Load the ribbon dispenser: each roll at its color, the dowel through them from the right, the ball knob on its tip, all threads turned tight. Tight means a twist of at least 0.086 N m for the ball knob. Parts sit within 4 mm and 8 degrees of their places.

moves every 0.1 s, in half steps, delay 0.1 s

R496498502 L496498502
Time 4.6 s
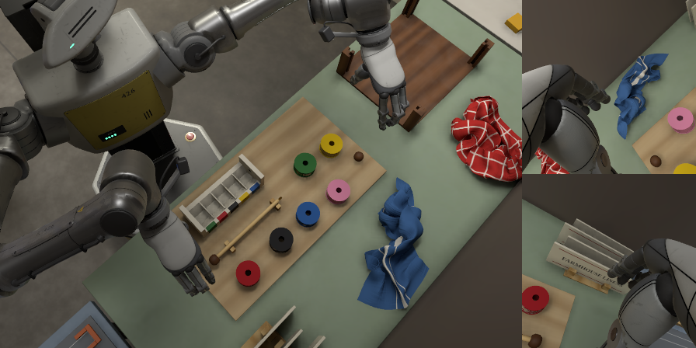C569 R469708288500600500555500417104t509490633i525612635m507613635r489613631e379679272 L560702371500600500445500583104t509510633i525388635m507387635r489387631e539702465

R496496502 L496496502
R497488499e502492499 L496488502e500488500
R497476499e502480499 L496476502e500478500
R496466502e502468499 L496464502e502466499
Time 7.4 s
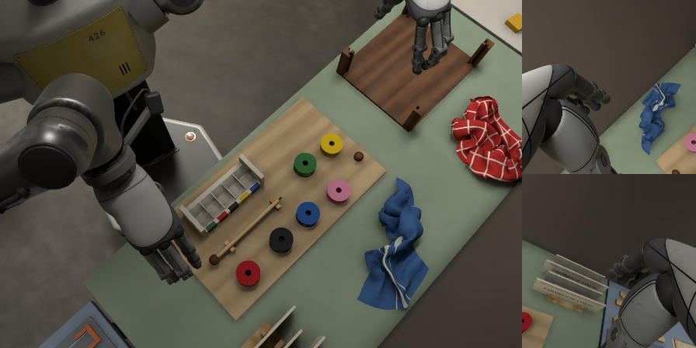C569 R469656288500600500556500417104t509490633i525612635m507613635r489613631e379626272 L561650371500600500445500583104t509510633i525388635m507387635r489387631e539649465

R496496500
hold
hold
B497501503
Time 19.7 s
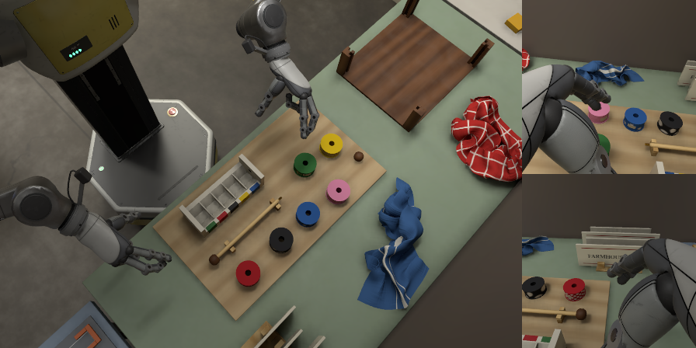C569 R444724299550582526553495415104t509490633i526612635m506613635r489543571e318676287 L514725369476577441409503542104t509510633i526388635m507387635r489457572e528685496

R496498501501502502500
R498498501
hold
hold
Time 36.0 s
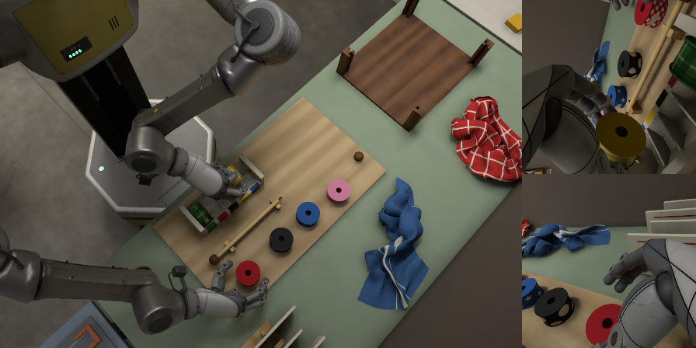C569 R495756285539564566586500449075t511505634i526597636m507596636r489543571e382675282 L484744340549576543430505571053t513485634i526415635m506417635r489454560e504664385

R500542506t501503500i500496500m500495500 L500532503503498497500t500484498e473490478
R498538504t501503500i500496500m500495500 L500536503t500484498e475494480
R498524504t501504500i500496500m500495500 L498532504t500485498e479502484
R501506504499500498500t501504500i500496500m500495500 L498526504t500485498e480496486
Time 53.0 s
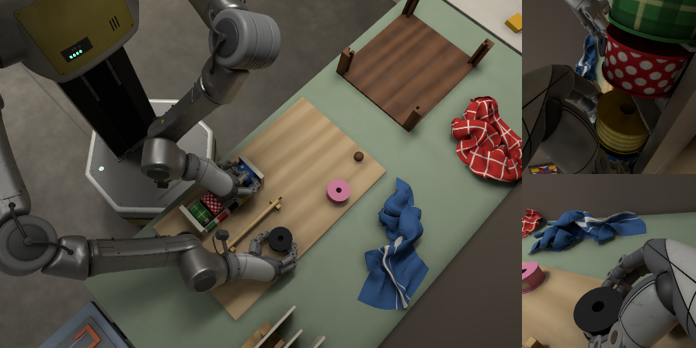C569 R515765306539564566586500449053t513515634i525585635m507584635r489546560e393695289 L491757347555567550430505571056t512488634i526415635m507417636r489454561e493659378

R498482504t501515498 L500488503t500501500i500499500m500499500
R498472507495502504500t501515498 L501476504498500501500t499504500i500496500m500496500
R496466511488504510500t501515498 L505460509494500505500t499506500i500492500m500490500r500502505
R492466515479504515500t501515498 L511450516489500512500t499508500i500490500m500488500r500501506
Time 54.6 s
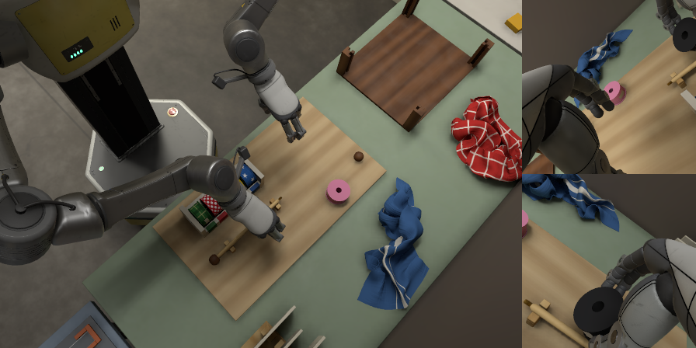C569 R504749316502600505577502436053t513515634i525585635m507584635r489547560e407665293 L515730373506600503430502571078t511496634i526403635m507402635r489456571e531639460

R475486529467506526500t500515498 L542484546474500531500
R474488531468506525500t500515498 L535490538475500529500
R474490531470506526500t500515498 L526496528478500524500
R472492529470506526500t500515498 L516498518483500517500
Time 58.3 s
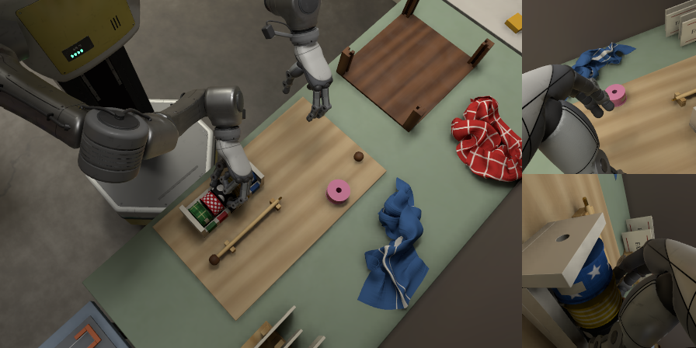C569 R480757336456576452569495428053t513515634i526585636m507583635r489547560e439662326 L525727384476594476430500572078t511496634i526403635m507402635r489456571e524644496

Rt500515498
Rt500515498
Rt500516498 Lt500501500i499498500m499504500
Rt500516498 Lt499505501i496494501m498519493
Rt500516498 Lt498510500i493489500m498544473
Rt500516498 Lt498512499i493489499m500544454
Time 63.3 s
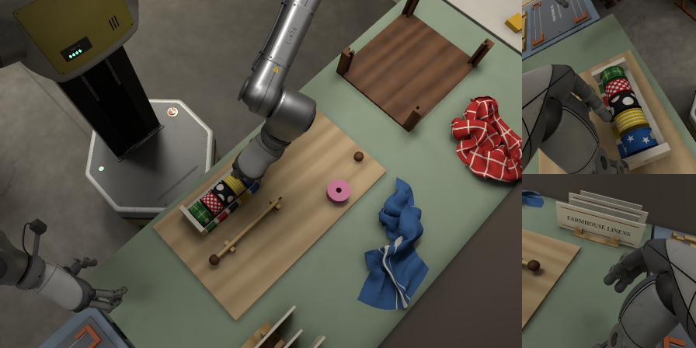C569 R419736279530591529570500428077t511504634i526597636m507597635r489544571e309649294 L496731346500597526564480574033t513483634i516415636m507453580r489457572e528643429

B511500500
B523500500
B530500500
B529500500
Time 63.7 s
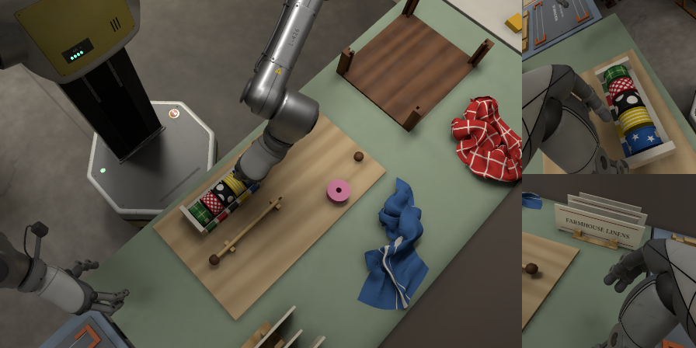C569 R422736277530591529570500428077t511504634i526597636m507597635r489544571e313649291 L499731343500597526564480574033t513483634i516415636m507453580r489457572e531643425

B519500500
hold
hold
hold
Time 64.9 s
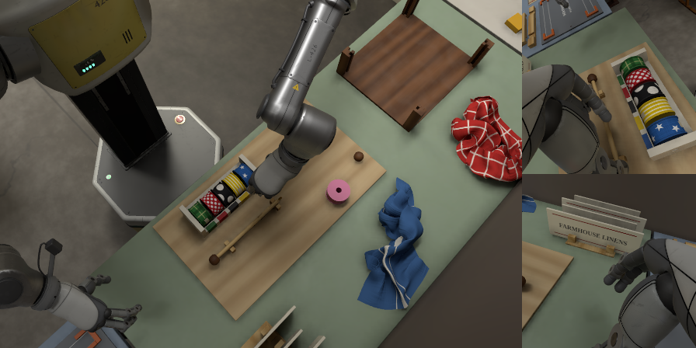C569 R428736270530591529570500428077t511504634i526597636m507597635r489544571e318649285 L505731337500597526564480574033t513483634i516415636m507453580r489457572e537642420

L495492494502516499500
L488486489503526497500
L481484484502534499500
L478486477500538497500
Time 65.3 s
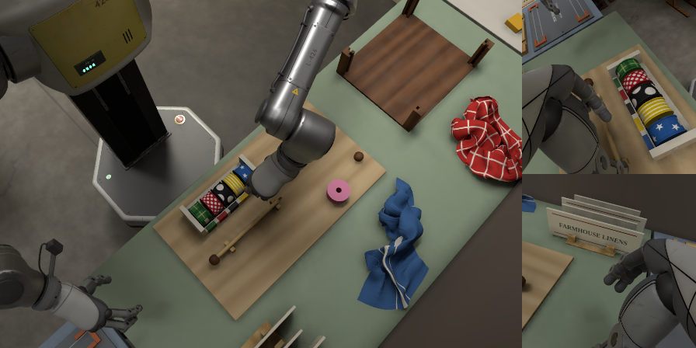C569 R429736270530591529570500428077t511504634i526597636m507597635r489544571e318649285 L504730335504596527571479567033t513483634i516415636m507453580r489457572e536644417

L477492473500540497500e480518443
L473500468502540499500e475520437
L470506465500540500500e472526434
L467512465499538498500e470528434
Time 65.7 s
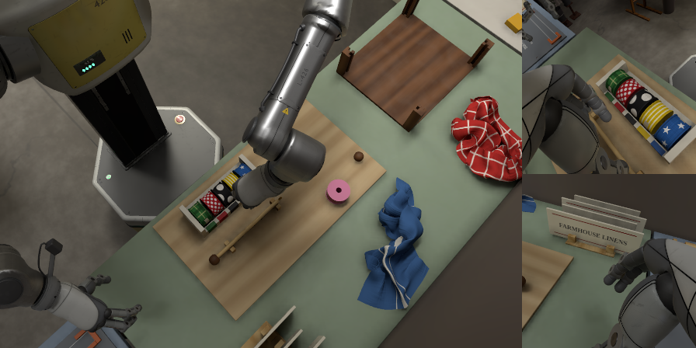C569 R428736270530591529570500428077t511504634i526597636m507597635r489544571e318649285 L500728329513596525587477543033t513483634i516415636m507453580r489457572e532647406

L466514463499538498500e466530432
L466518461499540498500e460536429
L465522459499540498500e454536428
L465526459500538497500e449538428
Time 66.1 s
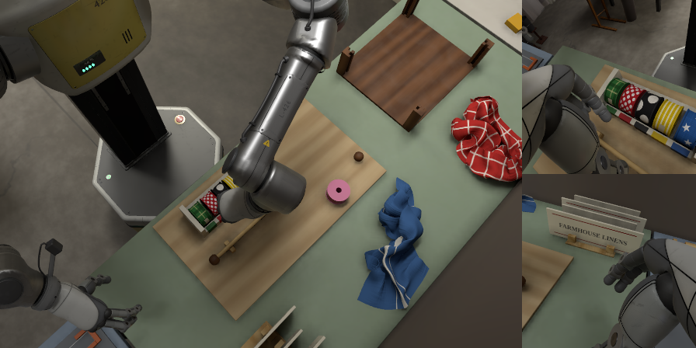C569 R428736270530591529570500428077t511504634i526597636m507597635r489544571e318649285 L493732320520596520596477516033t513483634i516415636m507453580r489457572e526653392

L464528457500538497500e443536430
L465530459499540498500
L466532461499540498500
L466532463499540498500
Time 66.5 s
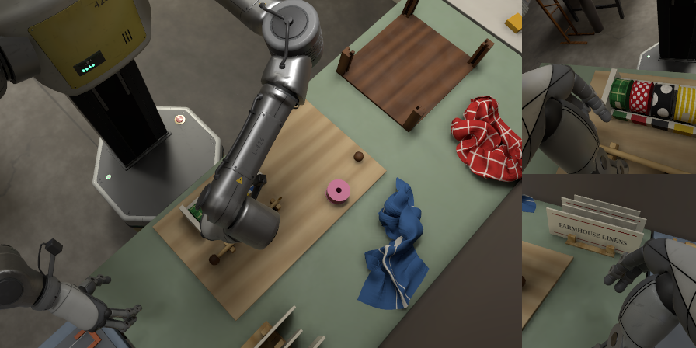C569 R428736270530591529570500428077t511504634i526597636m507597635r489544571e318649285 L486738310525596514596476488033t513483634i516415636m507453580r489457572e515660378

L467534465499540498500
L470534468499540498500
L474532470499538498500
L478530474497538497500e428526459
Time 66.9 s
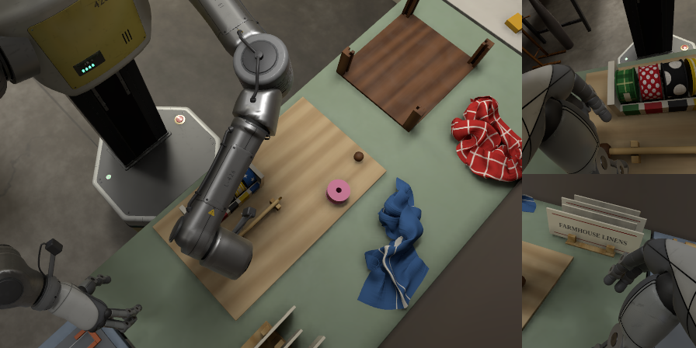C569 R428736270530591529570500428077t511504634i526597636m507597635r489544571e318649285 L479746301529596506589476461033t513483634i516415636m507453580r489457572e501669367

L479530479499538496500
L484526485499536496500
L487522490499530498500
L493510495499520498500
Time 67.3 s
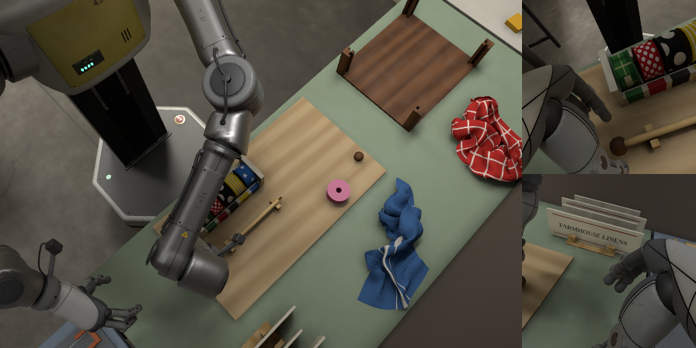C569 R428736270530591529570500428077t511504634i526597636m507597635r489544571e318648285 L475752296531595498574475438033t513483634i516415636m507453580r489457572e488674360

L498504501
hold
hold
L498496504
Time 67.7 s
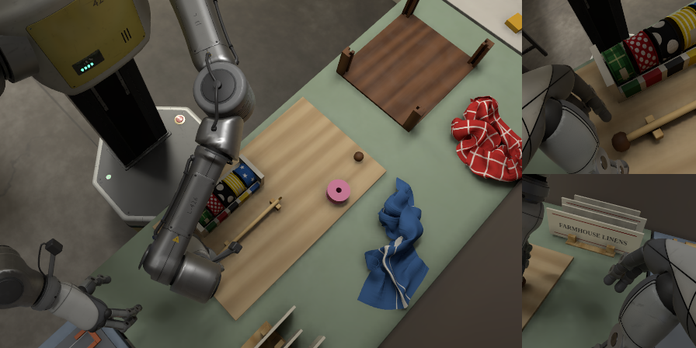C569 R428736270530591529570500428077t511504634i526597636m507597635r489544571e318648285 L474754294531595494568474432033t513483634i516415636m507453580r489457572e485676359

hold
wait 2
Ri500501500
Rt499497500i500505500m500503500r500499506
Rt499492500i499510500m500508500r499501526
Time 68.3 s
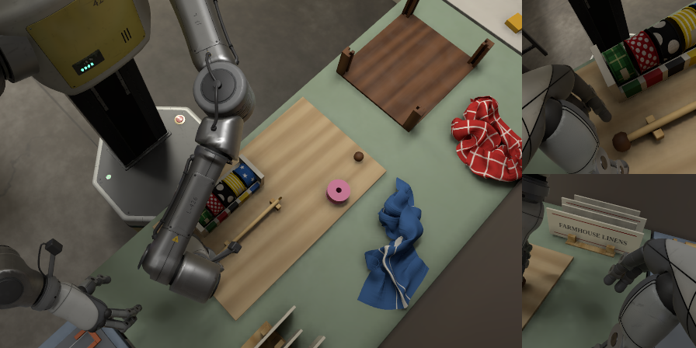C569 R428736270530591529570500428077t511504634i526598636m507597635r489544571e318648285 L474754294531595494568474432033t513483634i516415636m507453580r489457572e485676359

Rt498488500i499512500m500512500r498529554
Rt498489499i499507500m500512500r498558553
Ri500505499r500559532
Rr501542507
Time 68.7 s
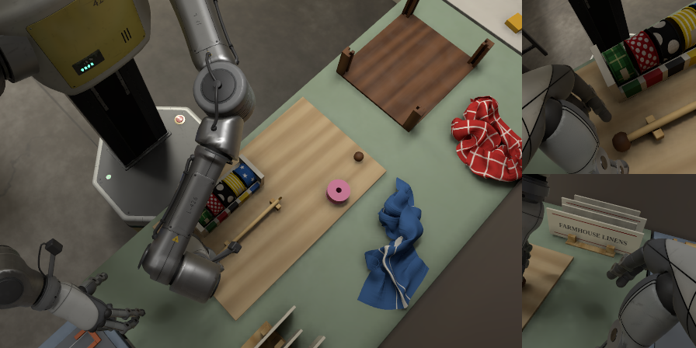C569 R428736270530591529570500428102t509492634i525611635m507609636r487568625e318648285 L474754294531595494568474432033t513483634i516415636m507453580r489457572e485676359

Rr501521498
hold
L501508504t501497500i500504500
L498524504498502501500t501493500i500507500
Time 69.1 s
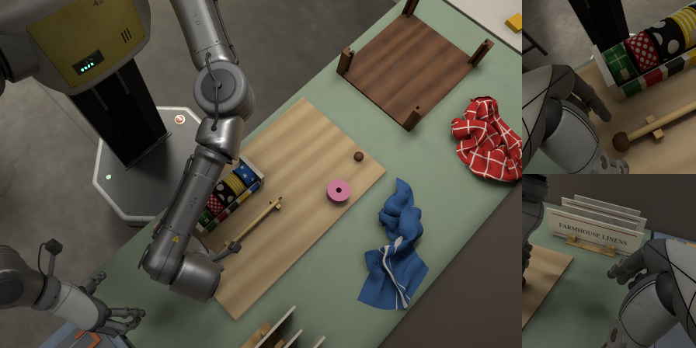C569 R428736270530591529570500428104t509490633i525611635m507612636r488612631e318648285 L474754294531595494568474432033t513483634i516415636m507453580r489457572e485676359

L498538504t502490500i500510500
L498544504t502490500i500511500
L498536504500500500500t502491500i500511500
L498518504t502491501i500506500e480528498
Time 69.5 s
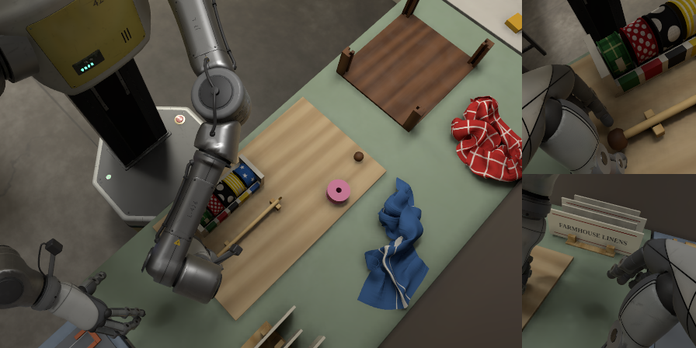C569 R428736270530591529570500428104t509490633i525611635m507612636r488613631e318648285 L474761294530595494568474431019t515474634i517425636m507453580r489457572e483681359

Li500506500e489520499
Lt500494498i501510497m500500499r500500499
Lt502481492i504524490m500500497r500500497
Lt503471487i506531485m500500496
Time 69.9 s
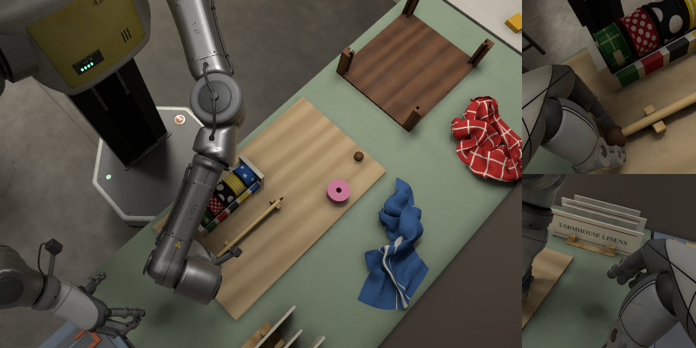C569 R428736270530591529570500428104t509490633i525611635m507612636r488613631e318648285 L474764294530595494568474431011t515469635i517431636m507453580r489457572e481685359

Lt503468487i505530486r500500497
Lt504465486i506530486m500500497r500500497
L501496504t504465485i506531485m500500497r500500497
L501494504t503466486m500500497r500500497
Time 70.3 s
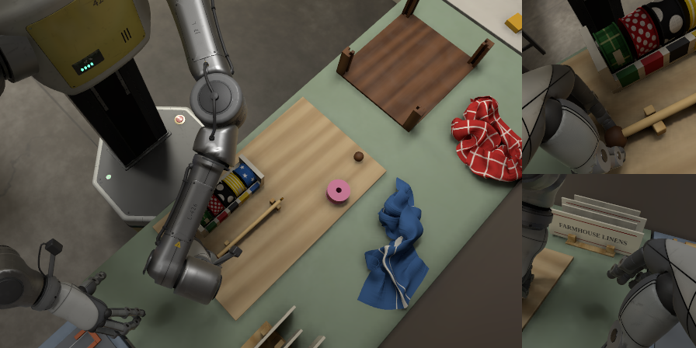C569 R428736270530591529570500428104t509490633i525611635m507612636r488613631e318648285 L473764294530595494568474431009t515469634i518434635m507453576r489457568e481685359

L500484506t503466486m500500497r500500497
L500470506t503466486m500500497r500499497
L502452509t503466486m500500497r500499497
L503436510t503466485m500500497r500499497
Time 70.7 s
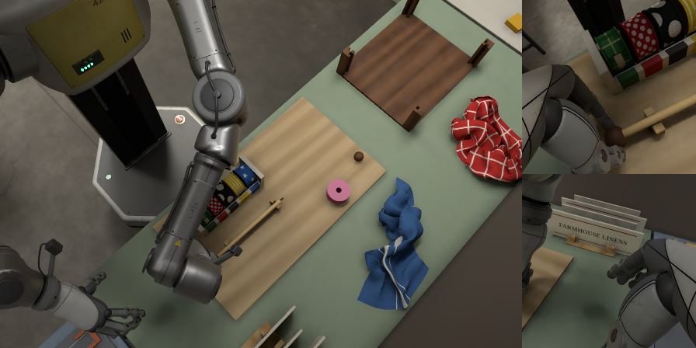C569 R428736270530591529570500428104t509490633i525611635m507612636r488613631e318648285 L474761294530595494568474431009t515469634i517434635m507453572r489456564e483683359

L513428521500496500500t503466485m500500497r500499498
L521432537501488502500t503466486m500499498e559454526
L529442546501478502500t503466486m500499498r500498499
L530458548501468502500t503466486
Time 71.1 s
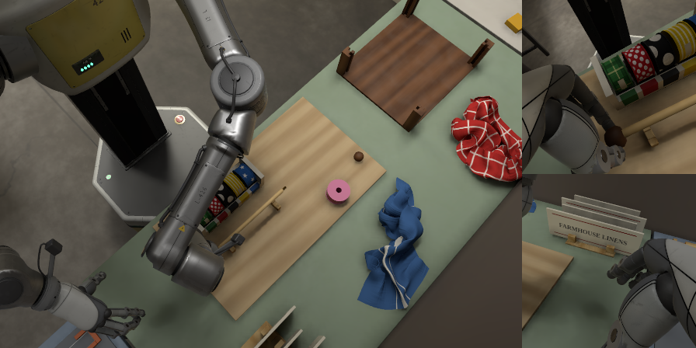C569 R428736270530591529570500428104t509490633i525611635m507612636r488613631e318648285 L476748298531595495570474434010t515469633i517434635m507452569r489455561e494674363

L529472543501462502500t503466486
L528480542501460502500t503466486
R506496510498500501500 L528484542503460503500t503466486e550486536
R518494527495500504500 L528486542503460503500t503466486
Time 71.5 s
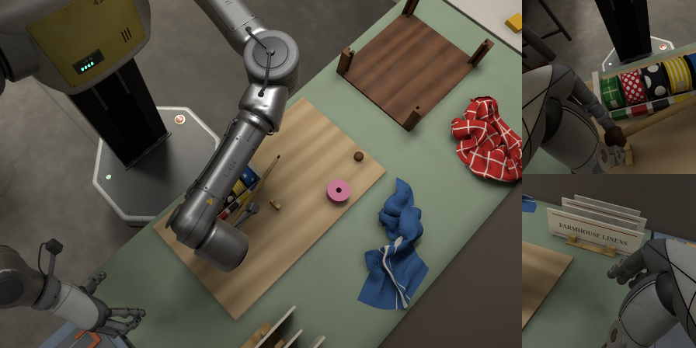C569 R428736270530591529570500428104t509490633i525611635m507612636r488613631e318648285 L482741307531595503585474454010t515469633i517434635m507452567r489453560e508669372

R536494548492500507500 L529486543501460502500t503466486
R555496574492500509500 L530488548500460503500t503466486
R567502587491500511500 L533490548500460503500t503466486
R571508592491500508500e603516457 L534492549501460502500t503466485
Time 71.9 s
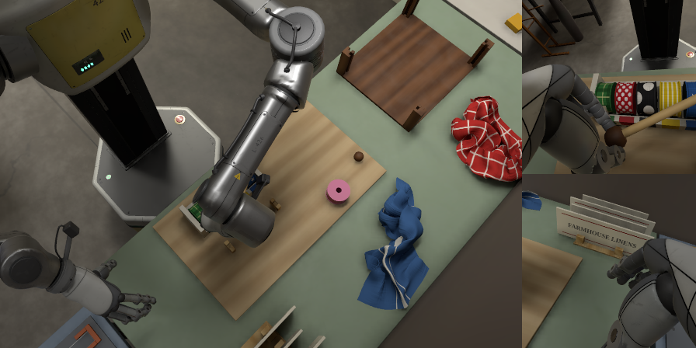C569 R435736279526593526570500428104t509490633i525611635m507612636r488613631e325649281 L488738316527596512595475480010t515469633i517434635m507452567r489453560e520666383

R571514592491500508500e617524458 L534494549501460502500t503466485
R570516590492498507500e625528464 L533496551501460502500t503466485
R568518592494498508500e634530472 L533496551500460503500t503466486
R569520593494500508500e645530481 L534496552498462501500t503466486e539484567
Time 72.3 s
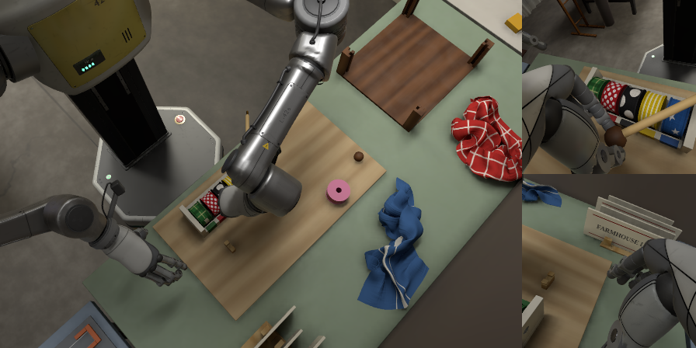C569 R450739297520596520570500428104t509490633i525611635m507612636r488613631e348654273 L495737326522596519597476509010t515469633i517434635m507452567r489453560e530663397

R571522592492500507500e652532493 L538498554498462501500t503466486
R570524590492500507500e653530506 L538500554501460502500t503466486
R568528589492500507500e650532519 L537502555500460503500t503466486
R568528589492498507500e648532534 L537504555500460503500t503466486
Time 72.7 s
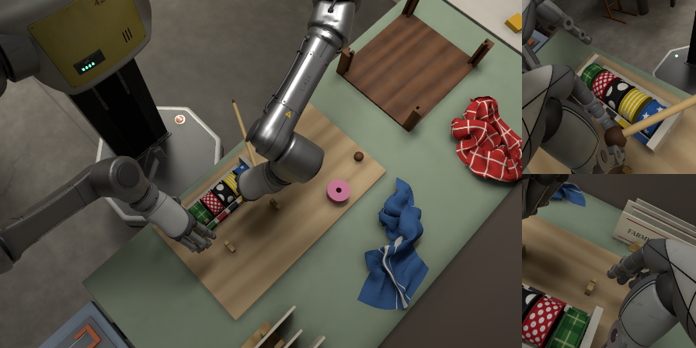C569 R465744316515598515569500428104t509490633i525611635m507612636r488613631e379661271 L503737337515596524590477536010t515469633i517434635m507452567r489453560e538660413

R566530586491498508500e644528548 L537504555501460502500t503466486
R562532584489500509500e636528554 L537504555500462500500t503466486
R550530570491500508500e611524552 L535506557498462501500t503466486
R534522549494500505500 L534508555498462501500t503466486
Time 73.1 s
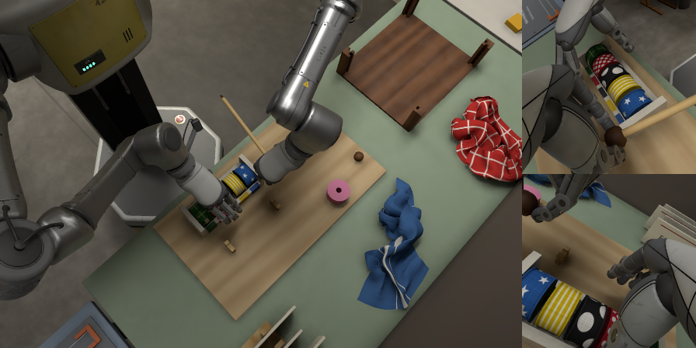C569 R479751334509599509570500428104t509490633i525611635m507612636r488613631e410667280 L511739349506596527576478561010t515469633i517434635m507452567r489453560e543657430

R518512527497500503500 L534508552500460500500t503466486
L533510551500460500500t503466485
L533510551500460500500t503466485
R497498497500500500500 L531510552500462500500t503466485
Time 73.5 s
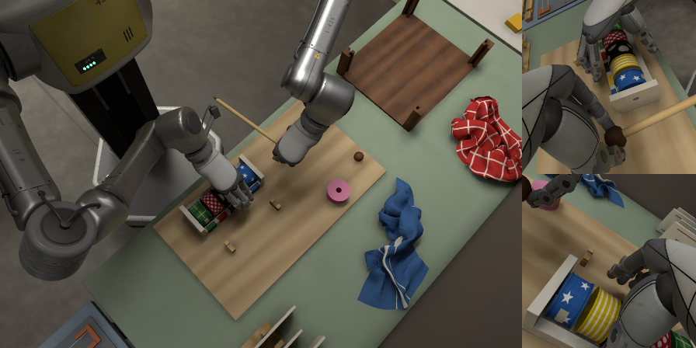C569 R484754341506600506570500428104t509490633i525611635m507612636r488613631e420669286 L518741360497596527556479581010t515469633i517434635m507452567r489453560e544656447

L531512552500462500500t503466486
L533512551498460501500t503466486e492492562
L532514549498460501500t503466486
L529514546499462498500t503466485
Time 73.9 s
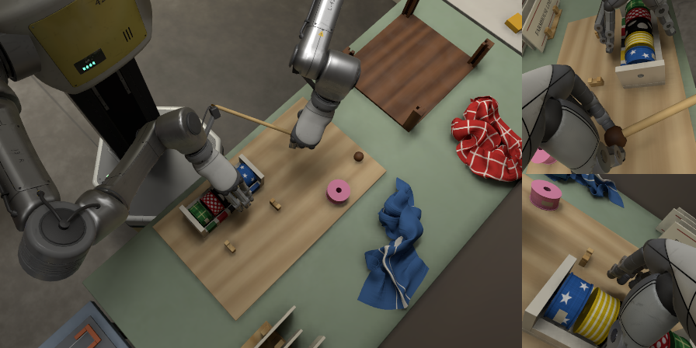C569 R484754341506600506570500428104t509490633i525611635m507612636r488613631e420669286 L526744371489596524530480593010t515469633i517434635m507452567r489453560e543654462

L526514546499462498500t503466485
L528514545500460500500t503466486
L526516543500460500500t503466486
L525518542499460498500t503466485
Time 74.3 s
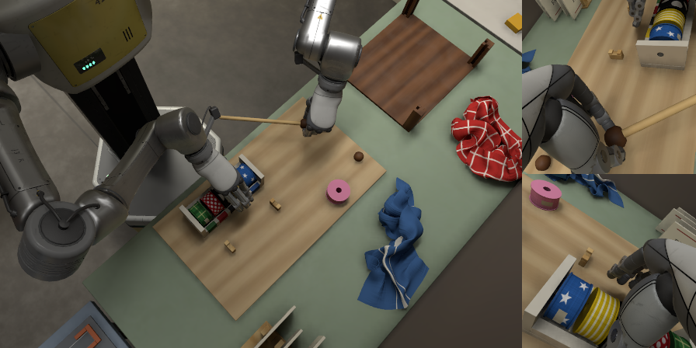C569 R484754340506600506570500428104t509490633i525611635m507612636r488613631e420669286 L532747380483597519502481598010t515469633i517434635m507452567r489453560e540654475

L523518539499460498500t503466485
L521518537499460498500t503466485
L519518534500462500500t503466485
L517518533500462500500t503466486
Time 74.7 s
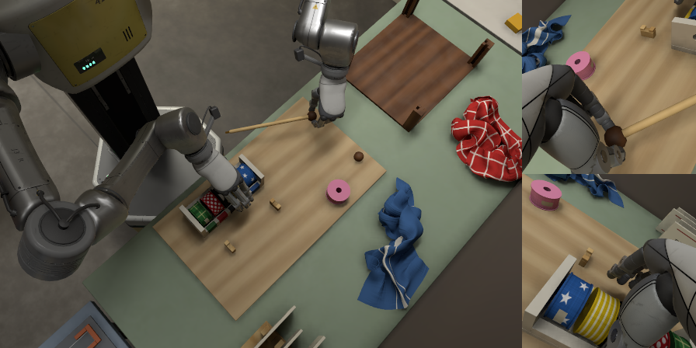C569 R484754340506600506570500428104t509490633i525611635m507612636r488613631e420669286 L538751389478597513473481595010t515469633i517434635m507452567r489453560e537656485

L518518530499460498500t503466486
L515518527499460498500t503466485
L511520525499462498500t503466485
L510516521499466498500t503466485
